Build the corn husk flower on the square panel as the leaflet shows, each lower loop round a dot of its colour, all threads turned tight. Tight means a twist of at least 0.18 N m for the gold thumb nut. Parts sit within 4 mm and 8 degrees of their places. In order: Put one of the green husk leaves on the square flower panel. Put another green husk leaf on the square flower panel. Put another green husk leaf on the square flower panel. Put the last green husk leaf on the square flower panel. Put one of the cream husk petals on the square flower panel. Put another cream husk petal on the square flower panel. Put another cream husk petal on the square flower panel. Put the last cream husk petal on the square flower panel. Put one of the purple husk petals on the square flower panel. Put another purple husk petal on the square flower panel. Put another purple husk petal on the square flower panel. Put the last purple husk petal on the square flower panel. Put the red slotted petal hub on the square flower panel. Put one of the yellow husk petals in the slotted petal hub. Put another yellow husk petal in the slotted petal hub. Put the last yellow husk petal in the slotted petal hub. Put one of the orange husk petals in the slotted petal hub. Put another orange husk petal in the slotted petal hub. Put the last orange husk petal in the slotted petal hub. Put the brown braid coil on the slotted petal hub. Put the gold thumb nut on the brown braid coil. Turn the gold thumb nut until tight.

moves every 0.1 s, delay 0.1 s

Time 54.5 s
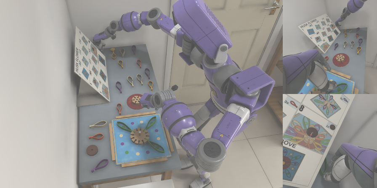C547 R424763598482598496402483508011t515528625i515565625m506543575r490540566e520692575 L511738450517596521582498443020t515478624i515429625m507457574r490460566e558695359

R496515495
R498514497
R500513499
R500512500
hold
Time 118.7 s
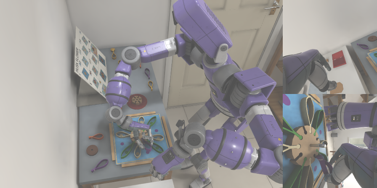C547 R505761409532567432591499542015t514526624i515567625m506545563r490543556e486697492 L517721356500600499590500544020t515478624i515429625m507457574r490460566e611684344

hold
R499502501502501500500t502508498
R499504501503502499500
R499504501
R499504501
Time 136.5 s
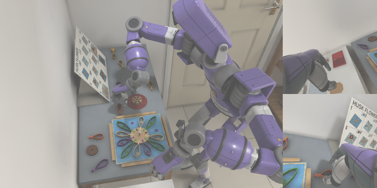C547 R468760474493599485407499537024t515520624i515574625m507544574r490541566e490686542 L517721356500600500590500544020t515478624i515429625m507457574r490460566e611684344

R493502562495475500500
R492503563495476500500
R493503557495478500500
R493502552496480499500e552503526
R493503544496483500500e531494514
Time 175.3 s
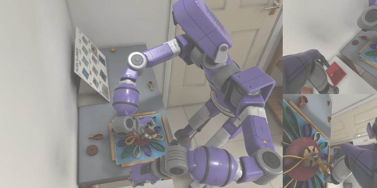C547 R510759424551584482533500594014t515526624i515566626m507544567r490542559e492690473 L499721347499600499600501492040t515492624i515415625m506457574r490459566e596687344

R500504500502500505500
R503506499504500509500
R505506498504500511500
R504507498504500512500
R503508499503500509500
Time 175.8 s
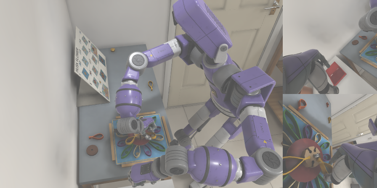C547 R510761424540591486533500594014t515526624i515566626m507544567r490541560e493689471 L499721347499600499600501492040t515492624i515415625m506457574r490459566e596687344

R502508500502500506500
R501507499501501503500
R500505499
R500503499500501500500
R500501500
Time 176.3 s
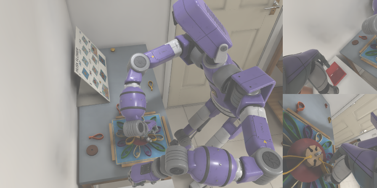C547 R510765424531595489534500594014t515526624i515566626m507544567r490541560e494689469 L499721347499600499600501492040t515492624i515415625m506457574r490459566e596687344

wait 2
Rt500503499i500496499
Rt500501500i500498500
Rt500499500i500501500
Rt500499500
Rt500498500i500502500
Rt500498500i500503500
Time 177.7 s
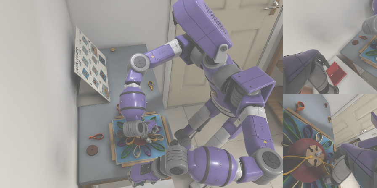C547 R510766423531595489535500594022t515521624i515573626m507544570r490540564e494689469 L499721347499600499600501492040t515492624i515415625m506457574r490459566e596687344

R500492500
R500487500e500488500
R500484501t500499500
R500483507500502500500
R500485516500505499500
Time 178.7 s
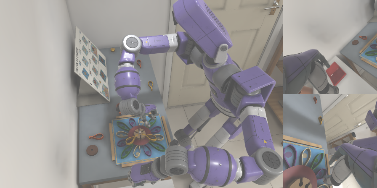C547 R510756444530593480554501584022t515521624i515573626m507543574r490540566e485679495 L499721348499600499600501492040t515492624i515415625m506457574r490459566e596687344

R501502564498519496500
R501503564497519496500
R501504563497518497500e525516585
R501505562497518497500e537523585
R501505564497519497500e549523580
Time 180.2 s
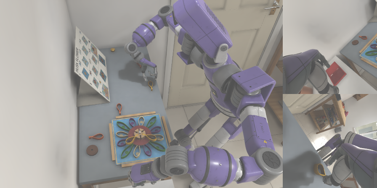C547 R512764525508584446599500514022t515521624i515573626m507543574r490540566e536692583 L499721347499600499600501492040t515492624i515415625m506457574r490459566e596687344

R500509499
R499518499t500503500i500495499
R499520500t500505500i500493499
R500517500t500505500
R500510500t500505500i500496500
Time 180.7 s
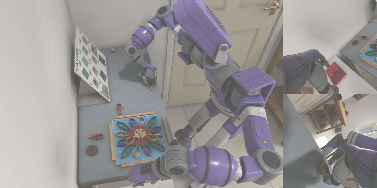C547 R511770525508584446599500514018t515523624i515569625m507543574r490540566e533692582 L499721347499600499600501492040t515492624i515415625m506457574r490459566e596686344

Rt500499500i500501500
Rt501503499i501496499
Rt501508498i501492498m500500497r500500497
hold
Rm500500497r500500497
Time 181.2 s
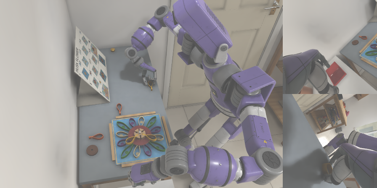C547 R511772525508584446599500514014t515526624i516566625m507543573r490540565e531692581 L499721347499600499600501492040t515492624i515415625m506457574r490459566e596686344

R500498499m500500497r500500497
R500487499m500500497
R499476495t500508499m500500497r500500497
R495472479502500500500i501493499m500500497r500501497
R491473461504500500500
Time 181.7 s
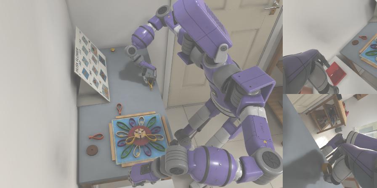C547 R511767524508584446599500514014t515526624i515566625m507543568r490540560e534692582 L499721348499600499600501492040t515492624i515415625m506457574r490459566e596687344

R488479448505499500500i501492498m500500497r500501498
R487483440505499501500
R488487439505500501500m500501497r500501498
R487488437505500501500
R486489437505500500500
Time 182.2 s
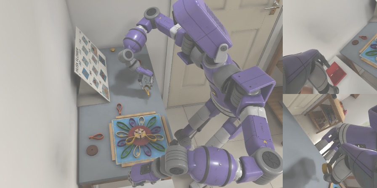C547 R506756500507588454599500515013t515526624i515566625m507543565r490541557e512689570 L499721347499600499600501492040t515492624i515415625m506457574r490459566e596686344

R486492439505500500500
R486493437505499501500e461492440
R486495436504500502500e467492435
R486498438505500502500
R487502444504500501500
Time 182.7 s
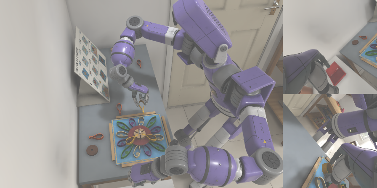C547 R498752466507593464599499516014t515526625i515566625m507544563r490542556e489685539 L499721348500600499600500492040t515492624i515415625m506457574r490459566e596687344

R491511460503500501500
R495518477
R497513491
hold
hold
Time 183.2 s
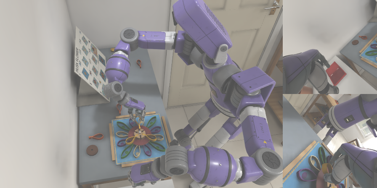C547 R494757444506595470599499517014t515526625i515566625m507544563r490542556e484687518 L499721347499600499600501492040t515492624i515415625m506457574r490459566e596687344

hold
R499503500500501501500
R499505500
R500506500500500501500
R500505499
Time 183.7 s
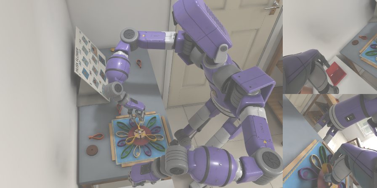C547 R493758444504595469599500516014t515526625i515566625m507544563r490542556e484687518 L499721347499600499600501492040t515492624i515415625m506457574r490459566e596687344

R500504499
R500503499499500500500
R500505501494500499500
R499507503490500498500
R499509505488500498500
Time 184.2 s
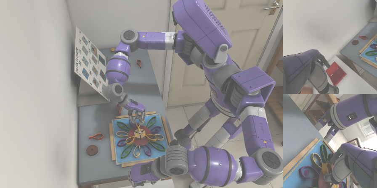C547 R493760444504595468599501516014t515526625i515566625m507544563r490542556e484689519 L499721347499600499600501492040t515492624i515415625m506457574r490459566e596687344

R500510504489501498500
R500510503491500498500
R500509501493500499500
R500507501496501499500
R501505501
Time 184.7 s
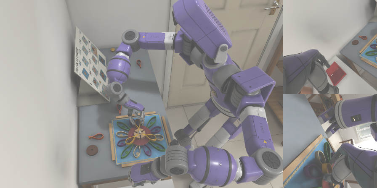C547 R493765445507586449599501515014t515526625i515566625m507544563r490542556e486696527 L499721347499600499600501492040t515492624i515415625m506457574r490459566e596687344

R500502500500501500500
R500501500
hold
hold
hold
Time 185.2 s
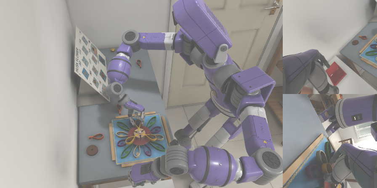C547 R493766445507585448599500514014t515526624i515565625m507544563r490542556e486697527 L499721347499600499600501492040t515492624i515415625m506457574r490459566e596687344

hold
hold
hold
hold
hold
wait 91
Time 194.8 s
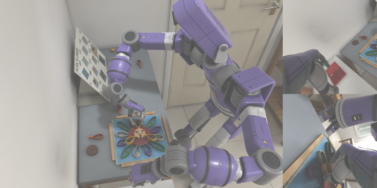C547 R493766445507585448599500514014t515526624i515566625m507544563r490542556e486697527 L499721347499600499600501492040t515492624i515415625m506457574r490459566e596687344

hold
Rt501508498i501494499m500501500r500501500
hold
hold
hold
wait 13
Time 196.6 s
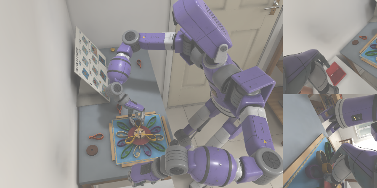C547 R493766445507585448599500514014t515527624i515566625m507545563r490543556e486697527 L499721347499600499600501492040t515492624i515415625m506457574r490459566e596687344

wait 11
Ri501492498
hold
hold
hold
hold
hold
hold
hold
Rt501507498
Rt500503499i500497499
Rt500499500i500501500
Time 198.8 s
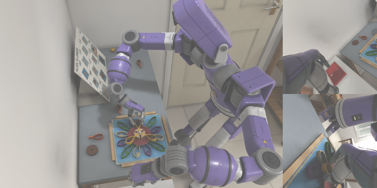C547 R493766445507585448599500514014t515527624i515566625m507545563r490543556e486697527 L499721347499600499600501492040t515492624i515415625m506457574r490459566e596687344

hold
Rt500499500i500502500
Rt500498500i500502500
Rt500497500i500503500
hold
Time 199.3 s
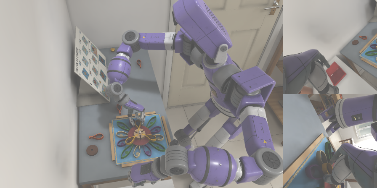C547 R493766445507585448599500514018t514524624i515569625m507545563r490543556e486697527 L499721347499600499600501492040t515492624i515415625m506457574r490459566e596687344

Ri500502500m500499505r500498504
R500497500m500498507r500497506
R500494500t501499500i500501500m499498507r500498508
R500489500m499500506
R500484500i500501500m500500502r500500504
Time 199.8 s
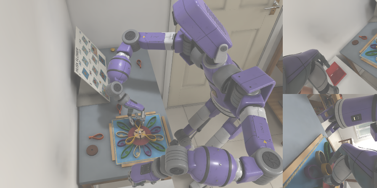C547 R493764445507585448599500514020t515522624i515572625m506543570r490540563e486696528 L499721347499600499600501492040t515492624i515415625m506457574r490459566e596687344

R500483505t500499500i500501500m500500502e501488507
R500483513501499500500m500500502
R500488528504499500500
R500495546506499501500
R500499558507499501500
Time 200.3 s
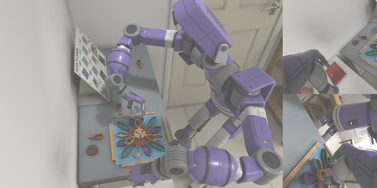C547 R493757454507587452599501515022t515521624i515573625m506543573r490540566e487691534 L499721347499600499600501492040t515492624i515415625m506457574r490459566e596687344

R500499560507499501500
R500500560508499501500m500500501
R500501561508498501500e523494536
R500501562508498500500
R499501561508499501500
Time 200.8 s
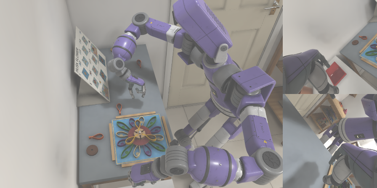C547 R493757488505593463599501517022t515521624i515573625m506543574r490540566e498688556 L499720347499600499600501492040t515492624i515415625m506457574r490459566e596686344

R499502561509499501500
R500502560509498501500
R500502562508498501500
R500502561508499501500
R500503561509499501500
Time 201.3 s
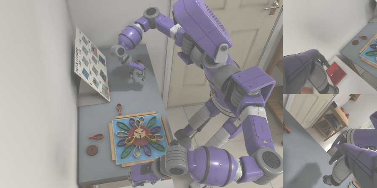C547 R493758522504597477598500519022t515521624i515573625m506543574r490540566e514688572 L499721347499600499600501492040t515492624i515415625m506457574r490459566e596686344

R499504561509498502500
R499504562508498502500
R500505563508499501500e524504511
R500504561508499501500e521505509
R499504558508498502500e518504507
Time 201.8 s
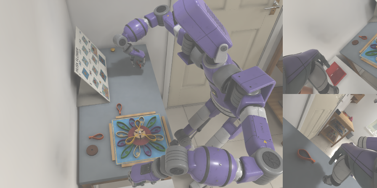C547 R494760552502599489598500521022t515521624i515573625m506543574r490540566e529690581 L499721347499600499600501492040t515492624i515415625m506457574r490459566e596687344

R499506550508498502500e513502505
R500510536506499501500e506501502
R500508521
R499504508
hold
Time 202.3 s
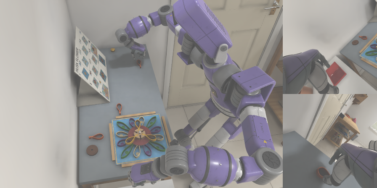C547 R494763575500600499597500523022t515521624i515573625m506543574r490540566e535691583 L499721347499600499600501492040t515492624i515415625m506457574r490459566e596687344

R500500500501500500500
hold
R499505500
R499515499
R500520499t500504500i500495500
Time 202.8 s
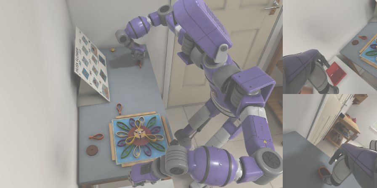C547 R494764575500600500597500523022t515521624i515573625m506543574r490540566e535691583 L499721347499600499600501492040t515492624i515415625m506457574r490459566e596687344

R500518500
R500513500t500504500i500495500
Rt500504500i500495500
Ri500495500
Rt500499500i500499500
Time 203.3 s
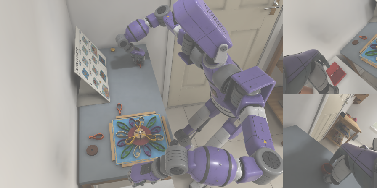C547 R493772575501600500597500523015t515526624i515567626m506543574r490540566e531691581 L499721347499600499600501492040t515492624i515415625m506457574r490459566e596687344

Rt500503499i500496499m500500499
Rt500508498i501492498m500500497r500500497
Rt501509498
R500492500500499500500t501509498i501492498m500500497r500500497
R500480499i501492498m500500497r500500497
R500474486501499500500m500500497
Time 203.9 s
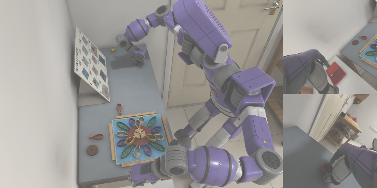C547 R493771575500600500597500523013t515526624i515566625m506543571r490540563e532691582 L499721347499600499600501492040t515492624i515415625m506457574r490459566e596687344

R501475466501498501500m500500497r500500497
R501481449501498500500
R501488441502498500500m500500497r500501497
R501492437502498500500
R502492436501497500500m500500497r500501498
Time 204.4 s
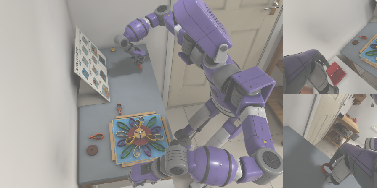C547 R494759556499600503596500526013t515526624i515566625m507543567r490541559e529690580 L499721347499600499600501492040t515492624i515415625m506457574r490459566e596687344

R503492435501495500500
R503492435501492500500m500501498r500501499e456493469
R502493435501487500500e452488460
R502493437502482501500e453489453
R503493436502477501500
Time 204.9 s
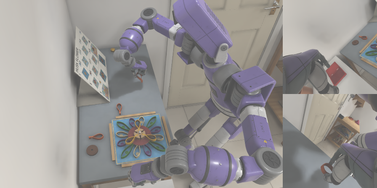C547 R495755522497600506592500539014t515526624i515566625m507544564r490542557e507687566 L499720347499600499600501492040t515492624i515415625m506457574r490459566e596686344

R503493438501472501500
R503494443501469501500
R503494448501468501500e475487436
R503495451500468501500e483478435
R502495453500468502500e490476437
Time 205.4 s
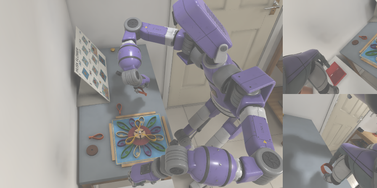C547 R496752492492599507564500577014t515526624i515566625m507544563r490542556e487682532 L499721347499600499600501492040t515492624i515415625m506457574r490459566e596687344

R502496457500468502500e497481442
R502496457500467502500e502478446
R502497459500468502500e505484452
R502498461500468502500e507491458
R501498463499468502500
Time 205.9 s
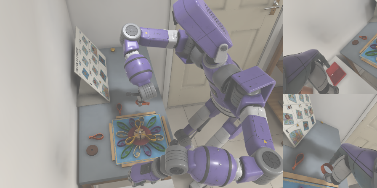C547 R497749465486599501502500600014t515526624i515566625m507544563r490542556e485671501 L499721347499600499600501492040t515492624i515415625m506457574r490459566e596687344

R501498463499467502500
R502500466499468502500
R502500468498468502500
R501500469498467502500
R500501471498468502500
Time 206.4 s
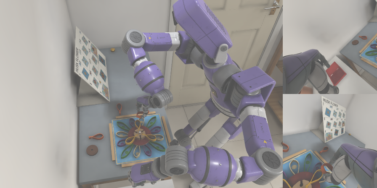C547 R497749445485598490444500583014t515526624i515566625m507544563r490542556e489669486 L499721347499600499600501492040t515492624i515415625m506457574r490459566e596687344

R500502472498468501500
R500502472498468501500
R500502472497467501500
R500502472497468500500e495507510
R500503473497468500500e493513513
